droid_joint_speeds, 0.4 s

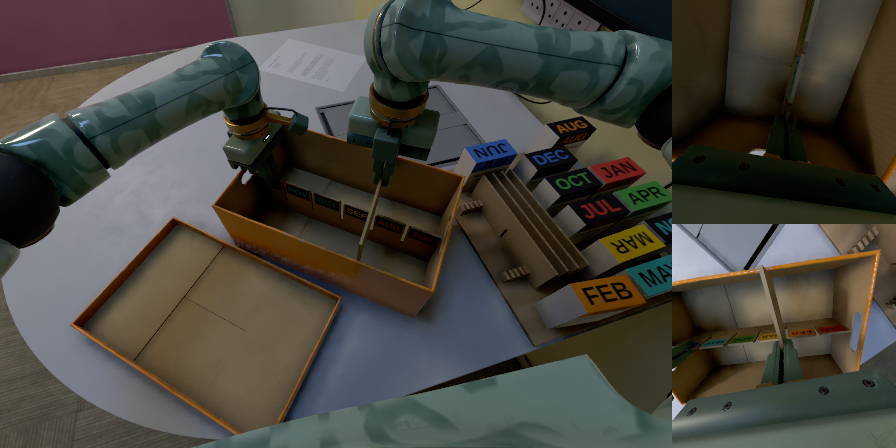R joints 90 38 -80 111 123 -118 140, 465 -151 179, 1 0 -100, -49 -87 0, 3. L joints 85 9 -82 63 112 -103 -40, 571 32 96, -5 -8 -100, -82 58 -1, 3. Torso joints 273. Base. Head -11 57. Camera 161 -14 544, 53 -11 -84, -20 -98 0

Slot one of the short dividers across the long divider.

[-0.18, 0.01, 0.02, -0.01, -0.20, 0.07, 0.14, 1.00, 0.00, 0.00, 0.00, 0.00, 0.00, 0.00, 0.00, 1.00, 0.002, 0.000, 0.000, 0.000, 0.00, 0.00]
